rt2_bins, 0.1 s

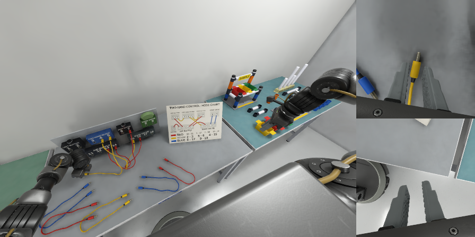R 329 -583 342, 21 12 -97, 48 -88 0, 20. L 600 423 35, 12 37 -92, 94 -34 -1, 20. Base. Head -21 46. Camera 125 -30 812, 65 -25 -72, -37 -93 0

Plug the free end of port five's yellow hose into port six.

0 128 128 128 128 128 128 208 128 128 124 128 128 128 208 128 128 128 128 128
